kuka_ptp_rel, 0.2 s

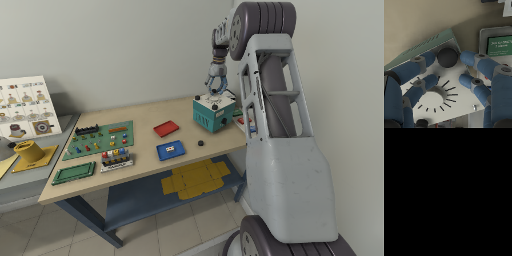R joints 17 45 59 0 76 77, 981 -208 170, 0 0 -100, -8 -100 0, 33, tips 19 -24 147, 18 24 147, -18 24 147, -18 -24 147. Torso joints 319. Base. Head -19 39. Camera 321 162 503, 74 -26 -63, -33 -94 0

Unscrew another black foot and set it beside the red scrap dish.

PTP_REL {A1 0.12, A2 -0.01, A3 0.03, A4 0.25, A5 -0.02, A6 -0.58}
GRIP(31.4)
SET_thumb({thumb_x 0.0, thumb_y 0.9, thumb_z 0.0})
SET_index({index_x 0.0, index_y -1.1, index_z 0.0})
SET_middle({middle_x 0.0, middle_y -1.2, middle_z -0.1})
SET_ring({ring_x 0.0, ring_y 1.2, ring_z 0.0})
